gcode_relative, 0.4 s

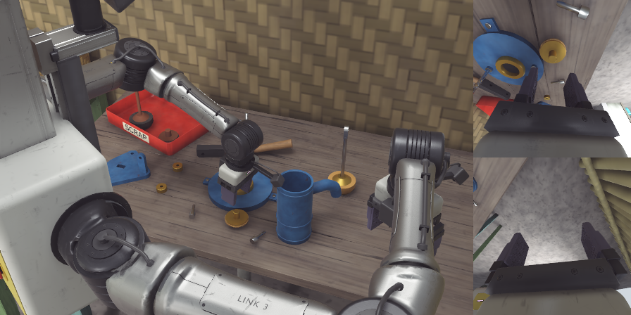R 461 -401 357, 0 0 -100, 0 -100 0, 94. L 483 99 105, -4 15 -99, -96 -27 0, 47. Base. Camera -156 -811 1083, 46 64 -62, 80 -60 -4

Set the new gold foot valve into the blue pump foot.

T2 G91 G1 X0.4 Y0.2 Z-31.6
